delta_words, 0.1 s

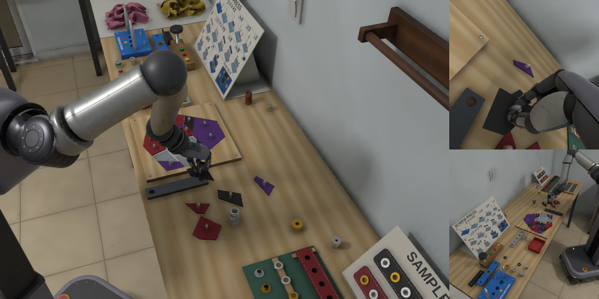R -80 914 899, 0 100 -1, 99 0 13, 2, tips 12 29 105, 13 50 106, 5 37 58, -8 35 51. Base. Camera 1002, -1 68 73, 100 1 0

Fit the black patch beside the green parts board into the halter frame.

R left 58 down 1 away 71 tipaway 1 ccw 7 close 2t501505499i500496499m500500500r500500499 B500500500
